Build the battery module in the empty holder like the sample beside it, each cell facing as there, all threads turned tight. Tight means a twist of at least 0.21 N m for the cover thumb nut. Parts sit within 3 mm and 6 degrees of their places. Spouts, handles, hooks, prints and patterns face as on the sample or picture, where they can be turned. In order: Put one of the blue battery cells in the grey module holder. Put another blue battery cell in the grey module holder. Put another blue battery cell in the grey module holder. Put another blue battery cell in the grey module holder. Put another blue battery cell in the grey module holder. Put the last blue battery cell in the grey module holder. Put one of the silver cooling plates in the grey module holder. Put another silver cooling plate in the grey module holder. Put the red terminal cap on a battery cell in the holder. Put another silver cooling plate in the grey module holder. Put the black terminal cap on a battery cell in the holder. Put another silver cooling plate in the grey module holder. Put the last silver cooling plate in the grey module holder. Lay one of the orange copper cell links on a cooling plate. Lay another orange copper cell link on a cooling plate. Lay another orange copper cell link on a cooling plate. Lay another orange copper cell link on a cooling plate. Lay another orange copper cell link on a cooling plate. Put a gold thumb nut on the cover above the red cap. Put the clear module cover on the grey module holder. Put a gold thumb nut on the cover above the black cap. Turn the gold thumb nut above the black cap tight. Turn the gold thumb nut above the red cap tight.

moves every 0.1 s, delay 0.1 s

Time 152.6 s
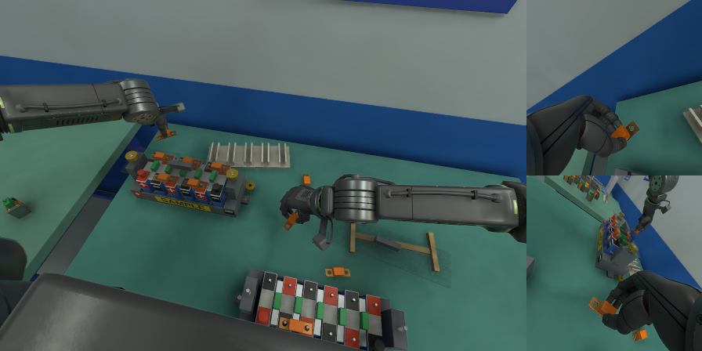C555 R519633310500600501422499563013t512526604i520552606m505552604r492534548l482534544e608569277 L431623372500600500535500407014t513474605i520448605m505448606r492465547l482465543e392550296 E512555

R505493483499477499500 L517485478500522500500
R505493483500477500500t501513496m501495498r500501499l500501499 L517487478500523500500
R504493483500477500500 L517489478499523500500
R504494483500478500500 L517490478499523500500
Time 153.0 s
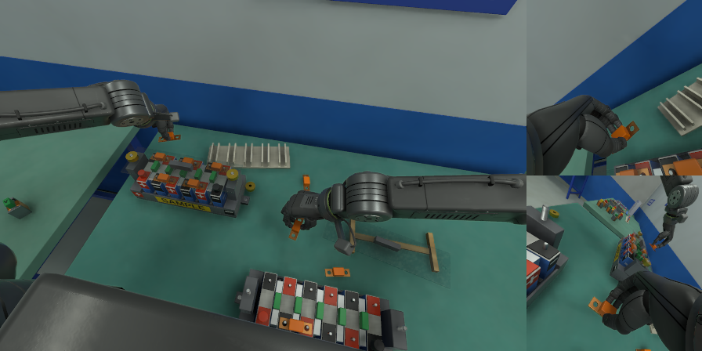C555 R521631305500600500408500539013t512526604i520552606m505552604r492534548l482534544e609560277 L437618365500600501509501400014t513474605i520448605m505448606r492465547l482465543e388549290 E512555

R504494483500477500500e496474506 L517491478499523500500e495500491
R505494483500477500500 L518492478500523499500e494499488
R505494483500477500500 L517493478500522499500
R505494483499478500500 L517494478500522499500t500486496r499499499
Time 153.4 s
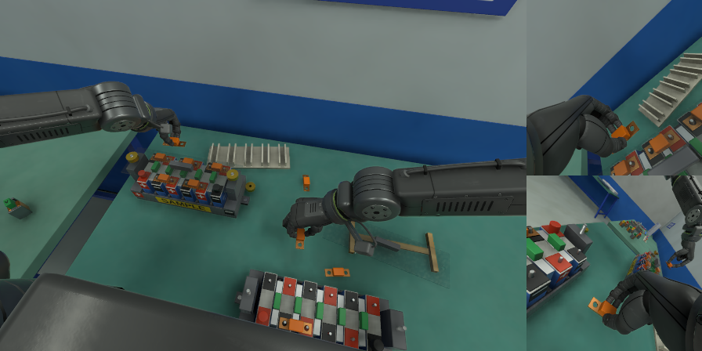C555 R522629299500600501401500513013t512526604i520551605m506552605r492535547l482535543e609553278 L443616357499600500481500402014t513474605i520448605m505448606r492465547l482465543e384550285 E512555

R504493483499477500500 L517494478500523500500
R504493483500477500500 L518495478500523500500
R504494483500477500500 L517497478500523500500
R505494482500477500500e500503501 L517498478500523500500
